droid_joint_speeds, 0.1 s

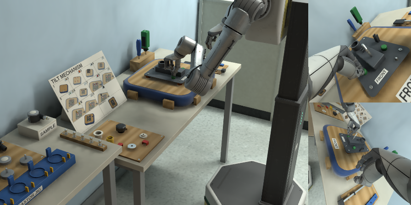R joints -4 62 -34 140 32 -54 20, 403 -259 180, 1 0 -100, 76 65 1, 26, tips 15 29 134, 26 71 135, 6 72 135, -11 43 71. L joints 21 25 -58 111 3 -74 50, 523 39 111, 0 0 -100, -94 33 0, 0, tips 17 -43 134, 18 -56 136, 7 -47 74, -11 -44 66. Torso joints 869. Base. Camera -458 1999 1116, 43 -77 -48, -87 -49 0

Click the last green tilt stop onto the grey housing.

[0.02, 0.00, 0.00, -0.01, 0.02, 0.00, 0.00, 0.75, 0.000, 0.000, 0.000, 0.000, 0.000, 0.000, 0.000, 0.000, 0.000, 0.000, 0.000, 0.000, -0.02, -0.03, -0.01, -0.13, -0.03, 0.12, 0.00, 1.00, 0.000, 0.000, 0.000, 0.000, 0.000, 0.000, 0.000, 0.000, -0.013, 0.000, 0.000, -0.010, -0.002, 0.000, 0.000, 0.00]
